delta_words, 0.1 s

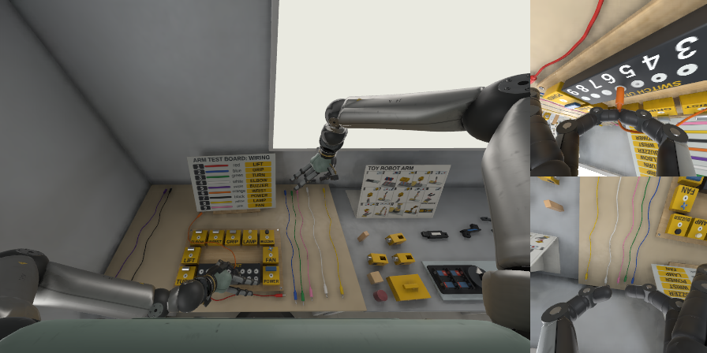R 214 557 464, 0 100 0, -97 0 -25, 16, tips 0 -18 129, 23 103 129, 0 16 130, -23 103 129. L -120 775 187, 39 79 48, -80 3 61, 0, tips 0 9 128, 23 -103 128, 0 -6 130, -23 -103 128. Base. Head 0 49. Camera 844, 0 75 66, 100 0 0

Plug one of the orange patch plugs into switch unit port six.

R away 1 tipaway 0 open 1t500500500i500500500m500500500r500500500 L left 1 down 8 away 1 tipaway 0 open 1t500492497i500500500m500514493r500500500 B500500500 E501500
